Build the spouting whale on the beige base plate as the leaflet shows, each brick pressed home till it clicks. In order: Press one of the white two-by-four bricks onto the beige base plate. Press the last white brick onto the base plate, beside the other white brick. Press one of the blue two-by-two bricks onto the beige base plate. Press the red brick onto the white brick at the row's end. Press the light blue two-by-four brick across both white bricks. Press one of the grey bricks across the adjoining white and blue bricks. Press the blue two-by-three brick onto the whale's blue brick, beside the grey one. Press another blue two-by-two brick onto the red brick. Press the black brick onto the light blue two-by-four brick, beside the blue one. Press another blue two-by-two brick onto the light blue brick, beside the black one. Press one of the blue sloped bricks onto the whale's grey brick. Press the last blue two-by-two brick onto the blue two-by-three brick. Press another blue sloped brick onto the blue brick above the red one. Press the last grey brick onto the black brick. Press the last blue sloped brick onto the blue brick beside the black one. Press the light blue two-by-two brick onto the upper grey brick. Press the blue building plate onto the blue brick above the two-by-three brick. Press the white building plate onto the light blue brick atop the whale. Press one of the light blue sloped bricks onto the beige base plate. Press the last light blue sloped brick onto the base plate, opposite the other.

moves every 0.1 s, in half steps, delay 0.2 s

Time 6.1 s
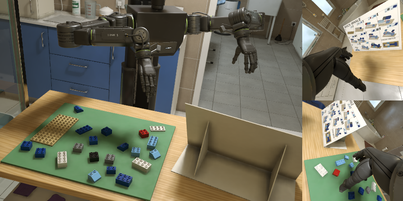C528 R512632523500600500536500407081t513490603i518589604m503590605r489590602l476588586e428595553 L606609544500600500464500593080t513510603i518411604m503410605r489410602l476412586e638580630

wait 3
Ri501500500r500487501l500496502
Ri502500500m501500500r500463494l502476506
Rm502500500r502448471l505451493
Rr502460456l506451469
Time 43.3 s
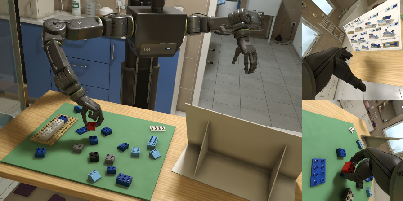C528 R460667502503596474600499508026t512519604i520557606m506557605r492535547l482534543e407600574 L606609544500600500464500593080t513510603i518411604m503410605r489410602l476412586e638580630

R355490472499532502500
R365496475499532502500
R379504478499528502500
R411518485499522502500
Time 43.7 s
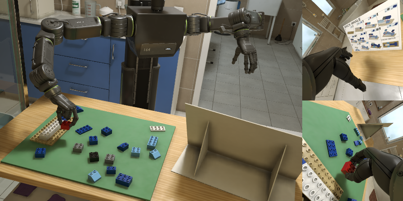C528 R437665497498597474599499490026t512519604i520557606m506557605r491536547l482535542e404601578 L606609544500600500464500593080t513510603i518411604m503410605r489410602l476412586e638580630

R446528491499514502500
R475524496
R492514498499504502500
hold
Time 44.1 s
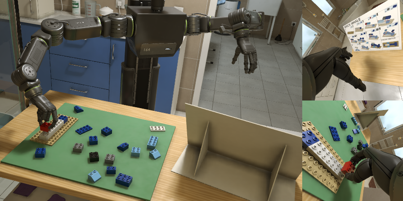C528 R417667494494597475597499475026t512519604i520557606m506557605r491536547l482535542e404601578 L606609544500600500464500593080t513510603i518411604m503410605r489410602l476412586e638580630

hold
hold
hold
hold
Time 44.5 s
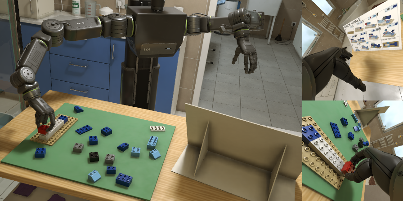C528 R416669493493596474596500473026t512519604i520557606m506557605r491536547l482535542e404602577 L606609544500600500464500593080t513510603i518411604m503410605r489410602l476412586e638580630

R503498504
R504496504
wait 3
R504500502501500498500
R504502502499500497500
R504504502
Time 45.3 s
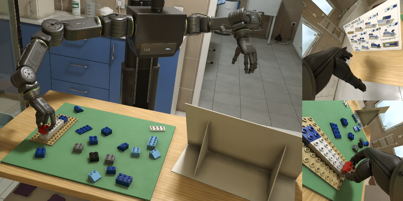C528 R417669494493596474596500473026t512519604i520557606m506557605r491536547l482535542e404602577 L606609544500600500464500593080t513510603i518411604m503410605r489410602l476412586e638580630

R503506504499500497500
R501506503
R501508503
R501510503
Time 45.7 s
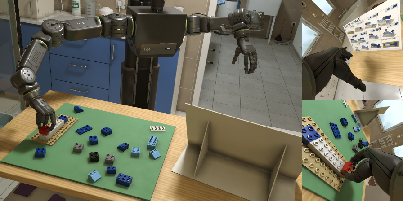C528 R417670493494596474596499473026t512519604i520557606m506557605r491536547l482535542e404602577 L606609544500600500464500593080t513510603i518411604m503410605r489410602l476412586e638580630

R501514503
R501518503
R499520502t504524493r500501500
R499520502
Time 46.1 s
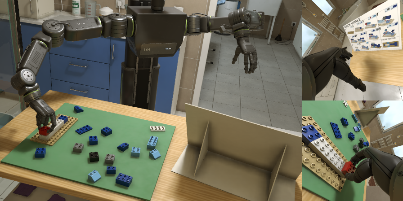C528 R417671494495596474596498473026t512518604i520557605m506557605r491536547l482535542e405602577 L606609545500600500464500593080t513510603i518411604m503410605r489410602l476412586e638580630

R499514502
R499506502
R499500502
R499498502
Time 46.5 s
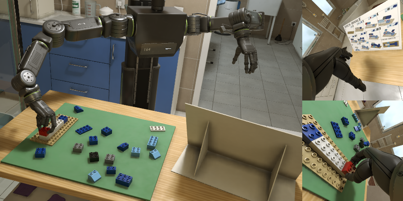C528 R417672494495596474596498473026t511518604i519556605m506557605r491536547l482535542e405603576 L606609545500600500464500593080t513510603i518411604m503410605r489410602l476412586e638580630

hold
hold
hold
Rt503519495i499491498m499491497
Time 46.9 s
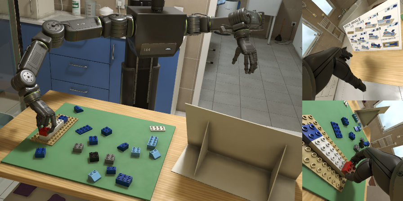C528 R417672494495596474596498473026t512518604i520557605m506557605r491536547l482535542e405603576 L606609544500600500464500593080t513510603i518411604m503410605r489410602l476412586e638580630

R501498503t501506499i500497499m500497499
Rt500499500i500501500m500501500
R501492503t500499500i500501500
R504468502t500499500i500502500m500502500
R514444503502500501500t500498500i500502500m500502500
R551440505504500500500t500495500i500506500m500506500r500499501l500500501
R593452506507498499500t500490500i500511500m500511500l501498502
R624472506508498497500t501492500i500511500m500511500r500498505l500499503
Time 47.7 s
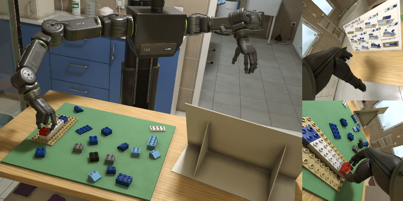C528 R418668494495597475596498473032t512516604i520559605m506560605r491536547l482535542e404602578 L605609544500600500464500593080t513510603i518411604m503410605r489410602l476412586e638580630

R640488507510498498500r500499503l500499505
R644496507510498498500r500499502l500499504
R647500511510496498500r500499504l500500503
R647502511511496496500e531496455
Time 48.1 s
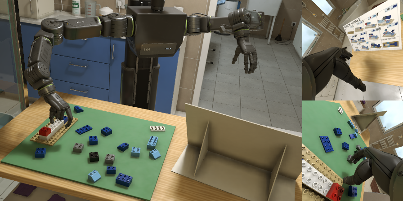C528 R434663494495598479596499474052t512507604i520571606m506571605r492534551l482534546e404601578 L606609544500600500464500593080t513510603i518411604m503410605r489410602l476412586e638580630

R648502512509496496500r500500504l501500501e538492447
R648502509509498496500
R648502509510498498500
R647502511510498498500l500500501
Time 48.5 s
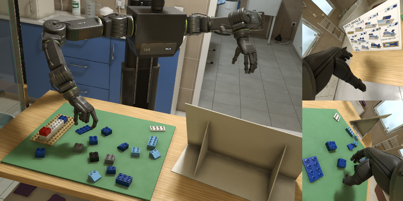C528 R454663495496599484597499475053t513506604i520572605m506572605r492533554l481534549e409600571 L606609544500600500464500593080t513510603i518411604m503410605r489410602l476412586e638580630

R647502511510498498500
R647502511508496497500e576494433
R648502509508496497500e584494435
R648502509508498497500e594492437
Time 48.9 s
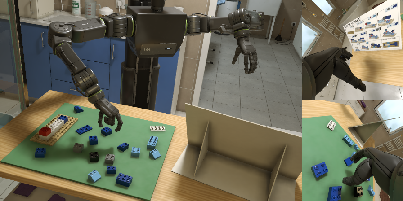C528 R481664496498599490597500476053t513506604i520572605m506572605r492534556l482533550e417599561 L606609544500600500464500593080t513510603i518411604m503410605r489410602l476412586e638580630

R645504510510498498500e596496443
R634508509508498497500e597500448
R619512508508498497500
R590520507
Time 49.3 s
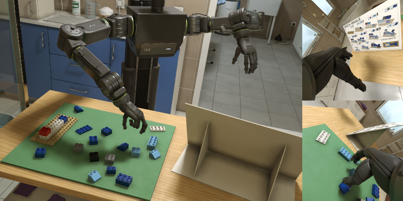C528 R504665497499600495597500478053t513506604i520572605m506572605r492534556l482533550e431598551 L606609544500600500464500593080t513510603i518411604m503410605r489410602l476412586e638580630

R562526506504498497500
R533520505
hold
hold
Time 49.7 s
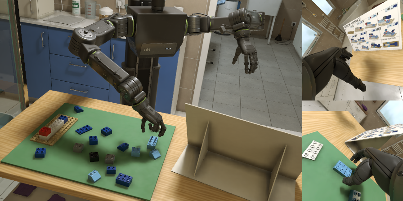C528 R520668498500600499598500479053t513506604i520572605m506572605r492534556l482533550e443599546 L606609544500600500464500593080t513510603i518411604m503410605r489410602l476412586e638580630

R501500503500500500500
hold
R499500502
R499502502t500504500i500498500m500497500
R496510500t500506500i500496500m500495500
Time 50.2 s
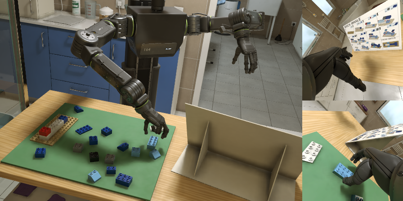C528 R522669498500600500598500479053t513506604i520572605m506572605r492534556l482533550e445601545 L606609544500600500464500593080t513510603i518411604m503410605r489410602l476412586e638580630

R495522497i500496500
R495538497t500505500i500495500m500495500
R496546500t500504500i500495500m500495500
R497538501t500504500i500495500m500495500
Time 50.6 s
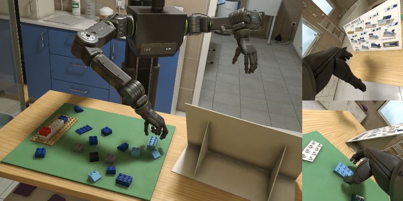C528 R522671498500600500598500479045t513511604i520569605m506568605r492534556l482533550e445602545 L606609544500600500464500593080t513510603i518411604m503410605r489410602l476412586e638580630

Rt500504500i500495500m500495500
Rt500504500i500494500m500495500
Rt500504500i500494500m500495500
Rt500504500i500494500m500495500
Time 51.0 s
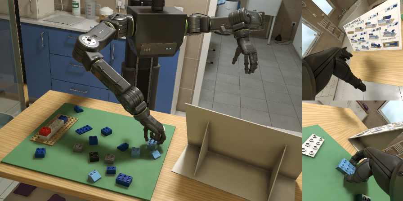C528 R522677497500600500598500479035t513515604i520563606m506562605r492534556l482533550e446605545 L606609544500600500464500593080t513510603i518411604m503410605r489410602l476412586e638580630

Ri500497499m500498499
Rt501516496i499492497m499493497r500500498l500500498
Rt502528491i498487496m499488495
R499496502t503531489i498486496m499487495r500500497l501500498
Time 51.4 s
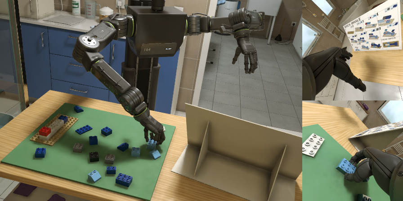C528 R522677497500600500598500479029t513517605i520558606m506558605r492534556l482533550e446606545 L606609544500600500464500593080t513510603i518411604m503410605r489410602l476412586e638580630

R498490504t503531489i498484496m500486495l501501498
R489470504i498484495r500500498
R475452505r500500498l500500498e478468504
R441450506500502500500m499485494r500500498l500500498
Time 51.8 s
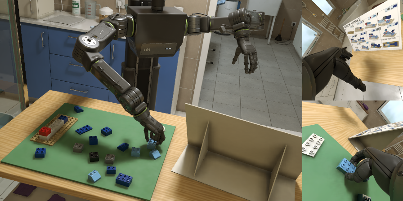C528 R522677497500600500598500479026t513519604i520558605m505558605r492534553l482533548e446605545 L606609544500600500464500593080t513510603i518411604m503410605r489410602l476412586e638580630

R405458511
R377470513i499484495r500500498l500500498
R364480513500502500500
R360486513
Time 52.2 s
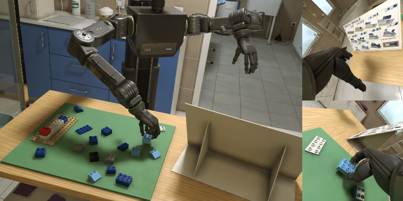C528 R514670498500600499598500478026t513519604i519557605m506557605r492534551l482534545e439601547 L606609544500600500464500593080t513510603i518411604m503410605r489410602l476412586e638580630

R357490514502502501500r500501498l500501499
R357490514502502501500e420498563
R356490515502502501500e429496561
R356490515
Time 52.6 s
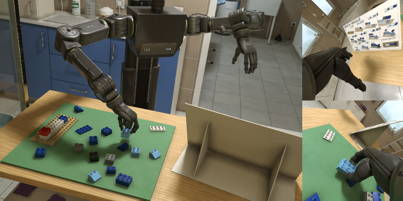C528 R493668500500600499597500477026t513519604i520557605m506557605r492534549l482534544e423601556 L606609544500600500464500593080t513510603i518411604m503410605r489410602l476412586e638580630

R357490514500502500500
R357490514500502500500
R357490514
R357490514502502501500t504531488r500501499
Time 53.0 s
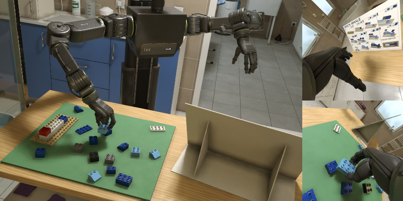C528 R473666501500600499597500476026t512519604i520557605m506557605r492535548l482535543e412601567 L606609544500600500464500593080t513510603i518411604m503410605r489410602l476412586e638580630

R359490514502502501500
R359490514
R360492515500502500500
R370498514499504502500
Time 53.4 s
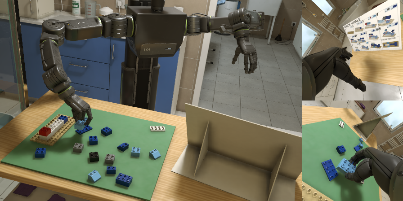C528 R447665504501600500597499475026t513519604i520557605m506557605r492535547l482535543e405601576 L606609544500600500464500593080t513510603i518411604m503410605r489410602l476412586e638580630

R389506512
R421520510
R453528505
R478524504
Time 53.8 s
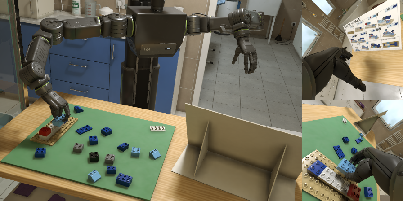C528 R428664505501600499597499474026t513519604i520557605m506557605r492535547l482535543e403601580 L606609544500600500464500593080t513510603i518411604m503410605r489410602l476412586e638580630

hold
hold
hold
hold
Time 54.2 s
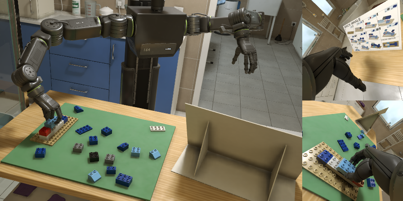C528 R420669506500600500596500473026t513519604i520557605m506557605r492535547l482535543e403602580 L606609544500600500464500593080t513510603i518411604m503410605r489410602l476412586e638580630

R503500495502502501500
R503502490
R503504490502502501500
R501504494
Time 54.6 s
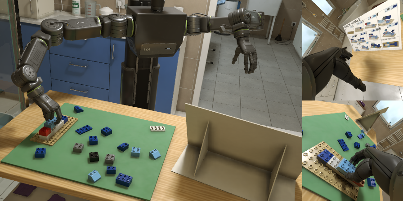C528 R420669506500600500596500473026t513519604i520557605m506557605r492535547l482535543e403602579 L606609544500600500464500593080t513510603i518411604m503410605r489410602l476412586e638580630

R501504498
R502506501
R501512503
R501520503
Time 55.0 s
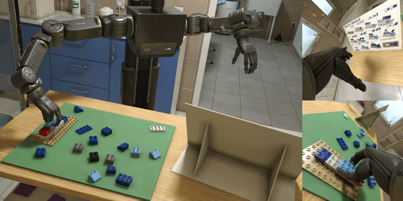C528 R420670504500600501596501472026t513519604i520557605m506557605r492535547l482535543e404602577 L606609544500600500464500593080t513510603i518411604m503410605r489410602l476412586e638580630

R501526503
R501532503
R499532502
R499526502
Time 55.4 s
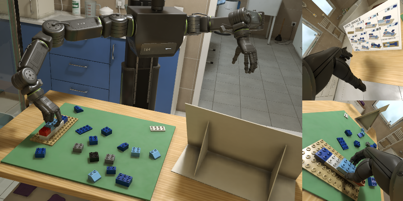C528 R420671504500600500596500472026t513519604i520557605m506557604r492535547l482535543e405603577 L606609545500600500464500593080t513510603i518411604m503410605r489410602l476412586e638580630

R499508502
R499494502
R499492502
hold
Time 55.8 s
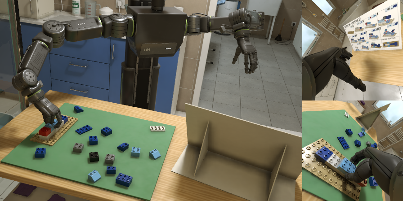C528 R420672504499600500596501472026t513518604i520556605m506556604r492535547l482535543e405603576 L606609545500600500464500593080t513510603i518411604m503410605r489410602l476412586e638580630

hold
hold
hold
hold
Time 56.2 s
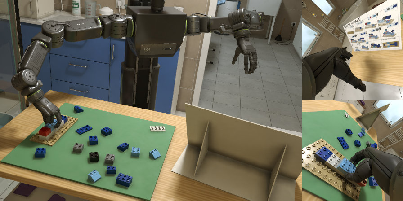C528 R420672504500600501596501472026t513518604i520557605m506557604r492535547l482535543e405603577 L606609544500600500464500593080t513510603i518411604m503410605r489410602l476412586e638580630

R501496503t503531489r499501500
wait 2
R501494503t501516496i499492498m499493498
Rt500500499i500499500m500499500r501500500
R501494503t500499500i500501500m500501500
R501494503t500499500i500502500m500502500
Rt500499500i500502500m500502500
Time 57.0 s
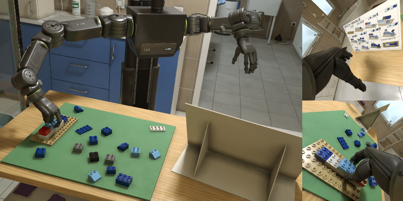C528 R420672504499600501596501472028t513517604i521557605m505557605r491536547l482535543e405603577 L606609544500600500464500593080t513510603i518411604m503410605r489410602l476412586e638580630

Rt500498500i500503500m500503500
Rt500493500i500508500m500508500r500498502l500500501
R501492503t500490500i500513500m500513500r499499503l501498503
R501468503t500492500m500510500r500498504l500498504
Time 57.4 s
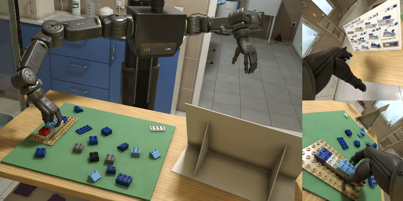C528 R420671504500600501596501472033t513515604i521560605m506560605r492536547l482535543e405603577 L606609544500600500464500593080t513510603i518411604m503410605r489410602l476412586e638580630

R506440505t500496500i499506500r500499505l500499502
R525412513r500500503l500500501
R548396520r500500503l500500501
R573394528t500501500
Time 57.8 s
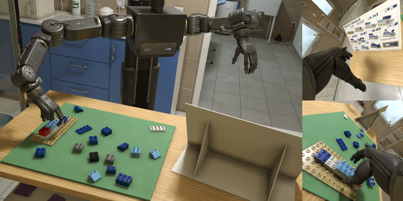C528 R420667504499600501596501472054t513506604i520572606m506571605r492534552l482533547e404602578 L606609544500600500464500593080t513510603i518411604m503410605r489410602l476412586e638580630

R593402533r500500502l500500501
R608416538l500500501
R617424543l501500502
R623432546l501500502
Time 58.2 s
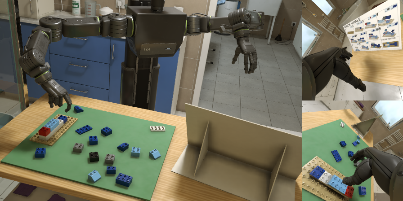C528 R430652508499600500596501472054t513506604i520572606m506572605r492534555l482533548e400599584 L606609544500600500464500593080t513510603i518411604m503410605r489410602l476412586e638580630

R624436546
R626438547
R626438547
R627438546499500497500
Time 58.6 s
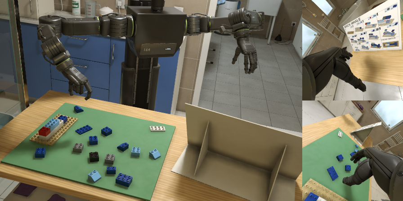C528 R449640514499600500596501472054t513506604i520572606m506572605r492534555l482533550e399598586 L606609544500600500464500593080t513510603i518411604m503410605r489410602l476412586e638580630

R627438546
R625440545e526482453 Le500500500
R623440546e535474448
R615444544
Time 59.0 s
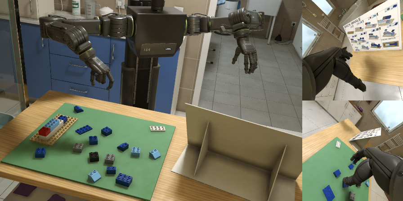C528 R469631520499600500596501472054t513506604i520572606m506572605r492534555l482533550e401597582 L606609544500600500464500593080t513510603i518411604m503410605r489410602l476412586e638580630

R601450539
R582460532
R562468524
R538480517
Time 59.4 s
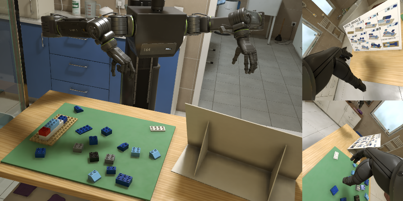C528 R487622527499600500596500472054t513506604i520572606m506572605r492534555l482533550e406594574 L606609544500600500464500593080t513510603i518411604m503410605r489410602l476412586e638580630

hold
hold
hold
hold
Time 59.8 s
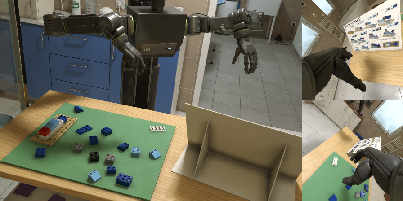C528 R495618529500600500596500472054t513506604i520572606m506572605r492534555l482533550e410591570 L606609544500600500464500593080t513510603i518411604m503410605r489410602l476412586e638580630

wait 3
R500500500
hold
hold
R499500502
hold
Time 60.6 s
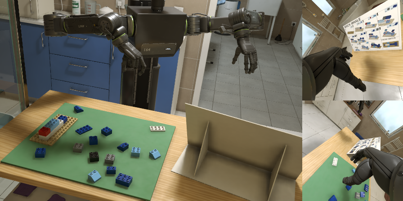C528 R495618529500600500596500472054t513506604i520572606m506572605r492534555l482533550e410591570 L606609544500600500464500593080t513510603i518411604m503410605r489410602l476412586e638580630

hold
B500500498
B500500493
B500500486
B500501479
B500501471
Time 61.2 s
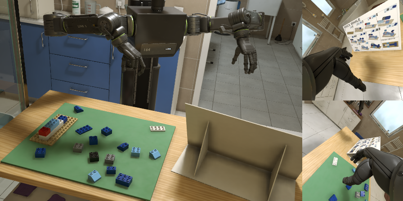C528 R494618529500600500596500471054t513506604i520572606m506572605r492534555l482533550e409591571 L605609544500600500465500594080t513510603i518411604m503410605r489410602l476412586e637580629

B500501464
B500501458
B500501451
B500501445
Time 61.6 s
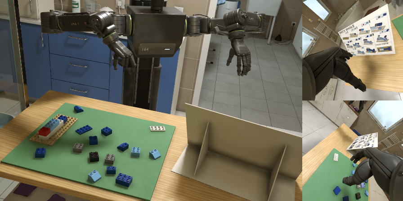C528 R486618531500600500594500465054t513506604i520572606m506572605r492534555l482533550e403591580 L597609538500600500471500596080t513510603i518411604m503410605r489410602l476412586e635580618

B500501440
B501502435
B501502430
B500502426
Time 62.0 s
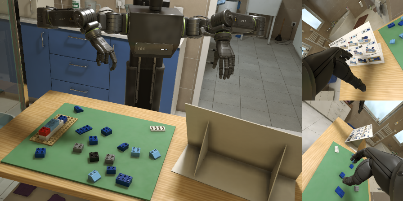C528 R465618538500600500586500448054t513506604i520572606m506572605r492534555l482533550e393591599 L576609524500600500489500599080t513510603i518411604m503410605r489410602l476412586e628580599

B500502423
B500502421
B500502419
B500502418
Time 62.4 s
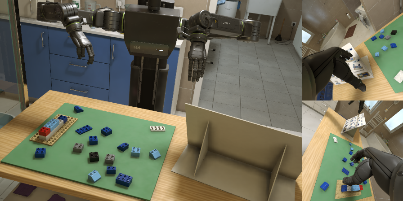C528 R441618551500600500572500431054t513506604i520572606m506572605r492534555l482533550e385591627 L546609513500600500511500599080t513510603i518411604m503410605r489410602l476412586e614580574

B501502417
B501502417
B500502418
B500502419
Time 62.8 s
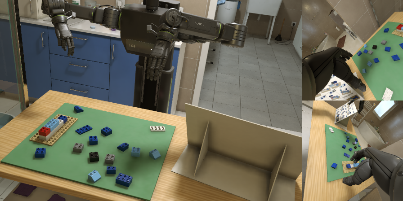C528 R419618572500600500553500415054t513506604i520572606m506572605r492534555l482533550e383591660 L511609510500600500536500593080t513510603i518411604m503410605r489410602l476412586e592580552

B500502421
B500502424
B501501428
B501501432
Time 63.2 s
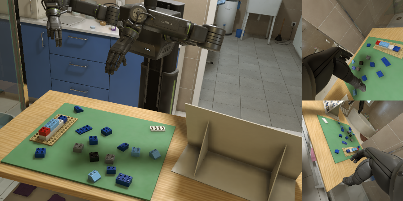C528 R403618598500600500530500405054t513506604i520572606m506572605r492534555l482533550e389591692 L477609515500600500558500582080t513510603i518411604m503410605r489410602l476412586e566580535

B500502436
B500502441
B500501447
B500501453
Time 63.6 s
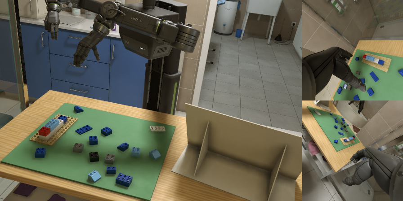C528 R395618619500600500512500401054t513506604i520572606m506572605r492534555l482533550e401591717 L452609524500600500572500570080t513510603i518411604m503410605r489410602l476412586e540580527

B500501460
B500501466
B500501473
B500501481
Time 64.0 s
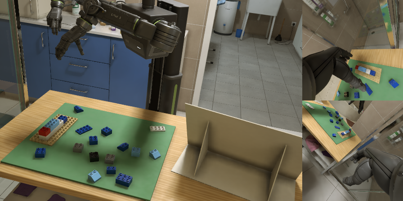C528 R391618640500600500495500400054t513506604i520572606m506572605r492534555l482533550e412591732 L431609536500600500583500556080t513510603i518411604m503410605r489410602l476412586e522580524

B500500488
hold
hold
hold
